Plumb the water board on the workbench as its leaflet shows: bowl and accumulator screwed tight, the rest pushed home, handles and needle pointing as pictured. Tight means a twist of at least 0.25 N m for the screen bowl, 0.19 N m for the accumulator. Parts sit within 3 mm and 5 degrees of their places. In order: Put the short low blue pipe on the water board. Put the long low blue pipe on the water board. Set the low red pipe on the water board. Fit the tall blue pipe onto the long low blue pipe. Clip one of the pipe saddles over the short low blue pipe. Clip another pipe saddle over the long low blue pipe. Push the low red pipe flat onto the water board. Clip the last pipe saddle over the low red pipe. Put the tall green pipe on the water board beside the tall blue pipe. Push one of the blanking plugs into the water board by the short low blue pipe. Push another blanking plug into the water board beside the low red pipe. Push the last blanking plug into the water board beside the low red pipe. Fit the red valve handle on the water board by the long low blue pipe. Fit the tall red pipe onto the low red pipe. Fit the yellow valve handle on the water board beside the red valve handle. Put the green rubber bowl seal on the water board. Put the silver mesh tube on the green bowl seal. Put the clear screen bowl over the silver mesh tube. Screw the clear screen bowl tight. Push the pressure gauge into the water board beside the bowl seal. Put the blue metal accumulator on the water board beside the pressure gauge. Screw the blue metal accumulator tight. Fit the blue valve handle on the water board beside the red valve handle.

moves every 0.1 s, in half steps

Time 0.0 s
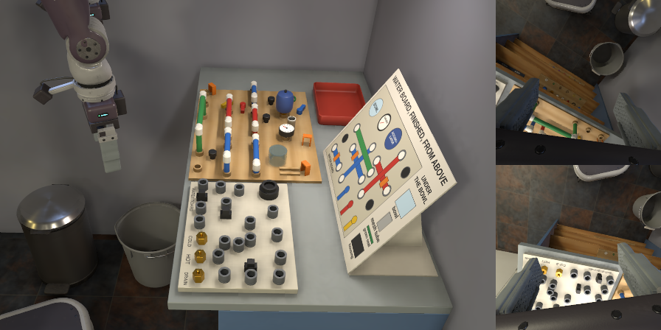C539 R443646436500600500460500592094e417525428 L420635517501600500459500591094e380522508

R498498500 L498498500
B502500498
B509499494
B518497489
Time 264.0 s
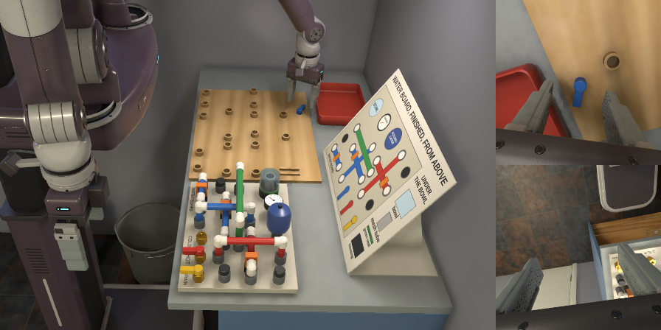C539 R448646382500600500499500600094e446520391 L553693565501600500412501548062e508584549

L496502502500498500500
L494508500500496500500
L494518500500496500500
L498528500
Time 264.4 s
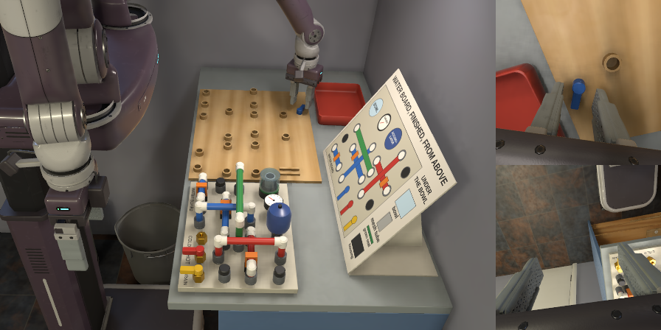C539 R448646382500600500499500600094e446520391 L553694565501600500411501546038e508586549

L498528500
L498522500
L498514500
L498508502
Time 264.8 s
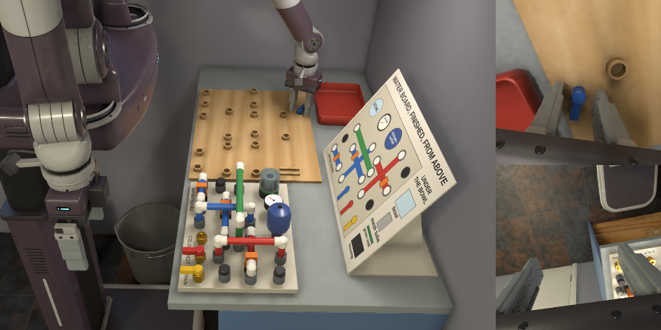C539 R448646382500600500499500600094e446520391 L553700565501600500411501546038e509591549

L498504500
L498502500
L498500500
hold
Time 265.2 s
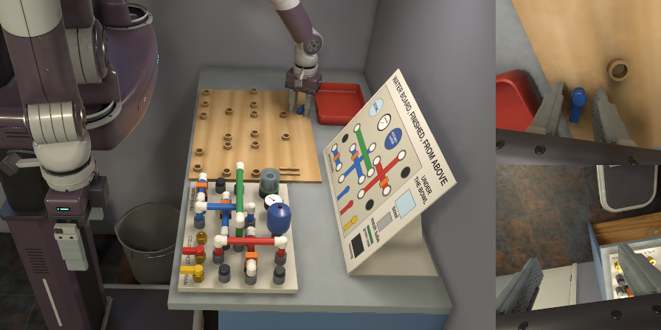C539 R448646382500600500499500600094e446520391 L553701565501600500411501546038e509592549

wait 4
L496498498
hold
L498498500
hold
L498498500500500500463
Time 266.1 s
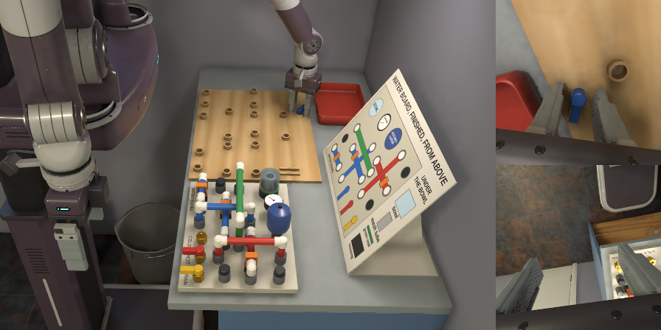C539 R448646382500600500499500600094e446520391 L553701565501600500411501546038e509592549

hold
hold
hold
L498494502
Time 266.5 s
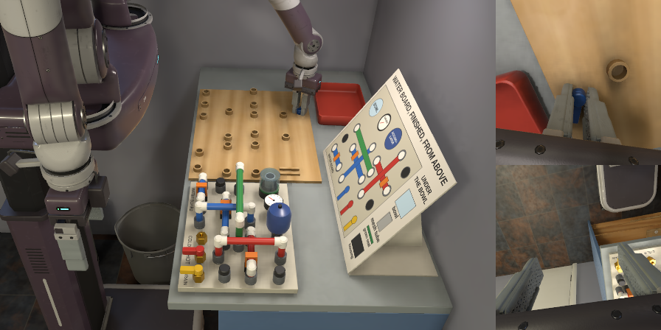C539 R448646382500600500499500600094e446520391 L553701565501600500411501546017e509592549

L498474502
L496452496500504500500
L484442470500528500500
L469448440500554500500
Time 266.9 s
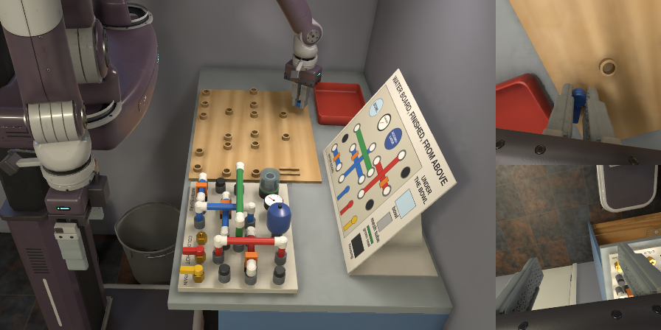C539 R448646382500600500499500600094e446520391 L551692561502600501418501557017e508583548

L457458418498572502500
L453466405498584502500
L451472401498590502500
L449474401498590502500
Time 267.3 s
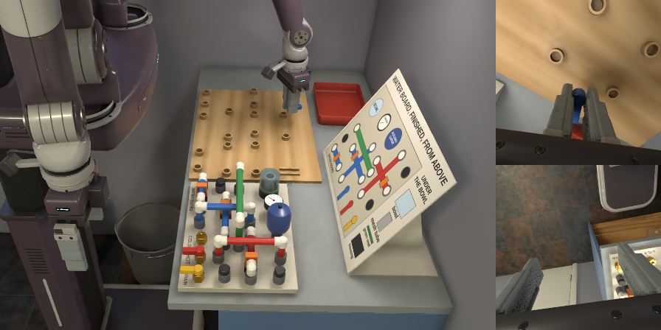C539 R448646381500600500499500600094e446520391 L541685541502600500466501594017e506569537

L449472401498590502500
L451472403498590502500
L449472401498590502500
L449474401498590502500
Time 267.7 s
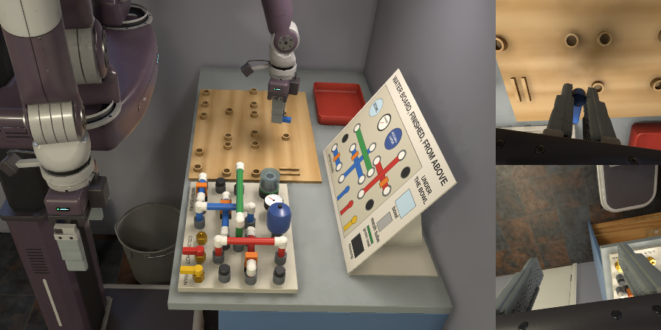C539 R448646381500600500499500600094e446520392 L531679520501600500530500595017e502560523

L449474401498592502500
L451472401498592502500
L449472401498590502500
L449474403498590502500
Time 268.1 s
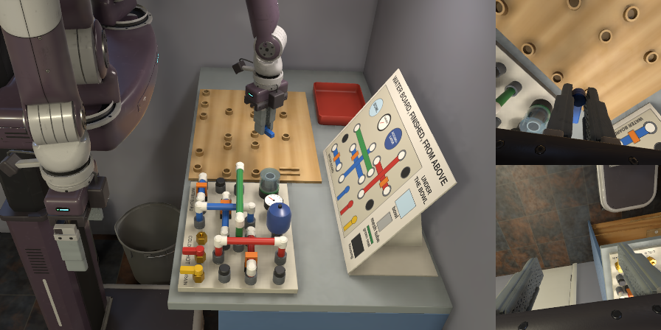C539 R447646381500600500499500600094e446520392 L521674499500600500583500556017e496553509

L451474403498590502500
L451476401498590502500
L451482401498590502500
L451492403496590502500
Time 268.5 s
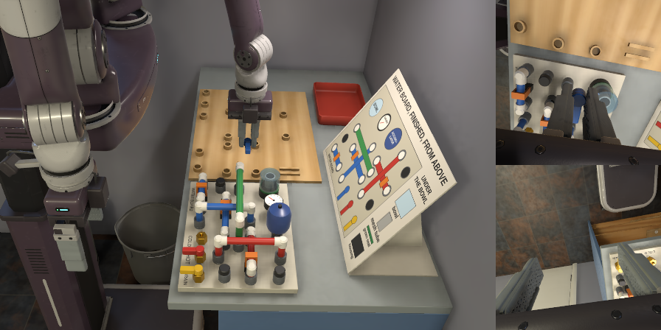C539 R447646381500600500499500600094e446520392 L512670481499600501600501502017e488549495

L451496403496590502500
L451500403498590502500
L451504403498592502500
L451506403498592502500
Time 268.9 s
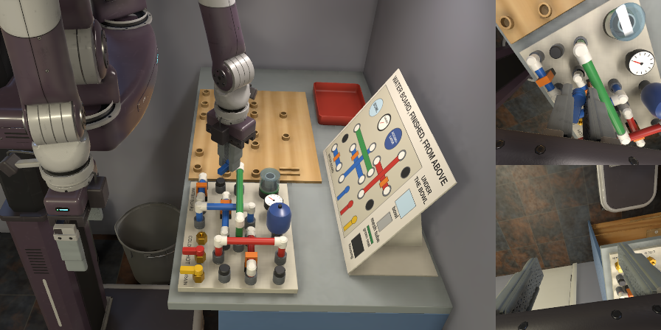C539 R447646381500600500499500600094e446520392 L501670457499600501575502433017e480551482

L451514401498590502500
L451526401498590502500
L453544407496586502500
L459560418496576500500
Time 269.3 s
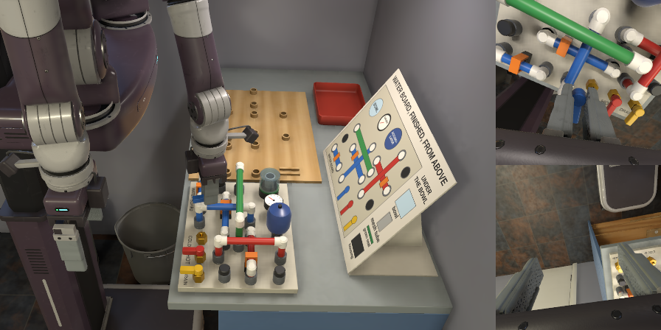C539 R447646381500600500499500600094e446520392 L492676439499600502527502404017e473559469

L471568444496552500500
L484564472496526500500
L494546490498512500500
L498524498498506500500
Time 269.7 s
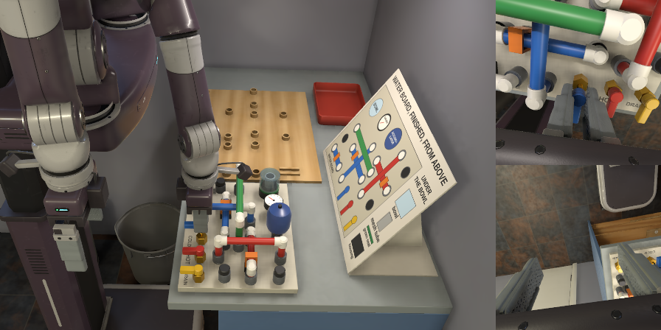C539 R447646381500600500499500600094e446520392 L488688431499600502502502400017e472571462

L500510500
hold
hold
L498498502
L498500502
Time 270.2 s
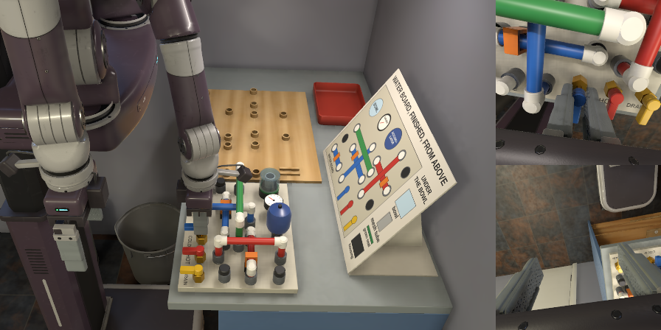C539 R447646381500600500499500600094e446520392 L488690431499600501501501400017e472573462

L500504502500498500500
L500508500500494500500
L500510500
L500510500
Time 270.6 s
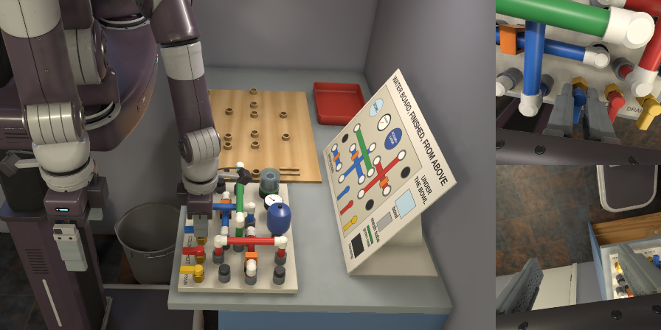C539 R447646381500600500499500600094e446520392 L488692431499600501504501400017e472574461

L500510502
L498510502
L498510502
L500508502
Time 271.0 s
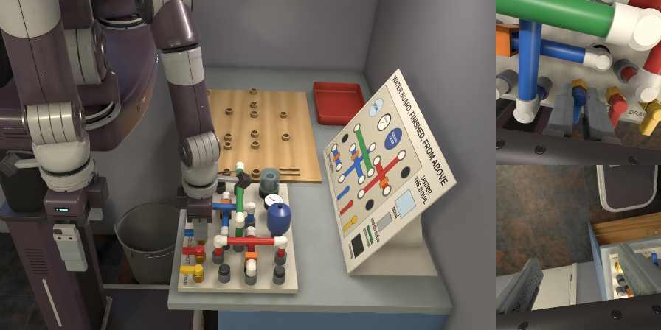C539 R447646381500600500499500600094e446520392 L488694431499600501504501400017e472576461

L500506502
hold
hold
hold
L500500500
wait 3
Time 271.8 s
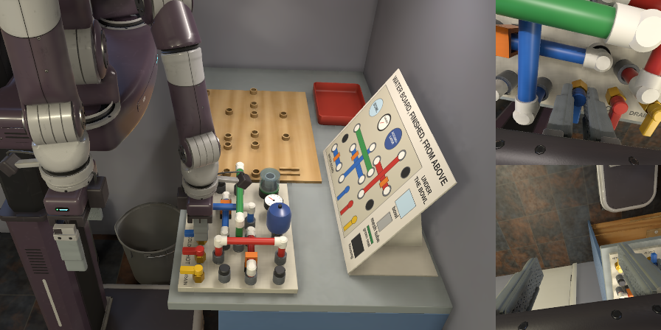C539 R447646381500600500499500600094e446520392 L488694431499600501504501400017e472577461

L500500500500500500520
hold
hold
hold
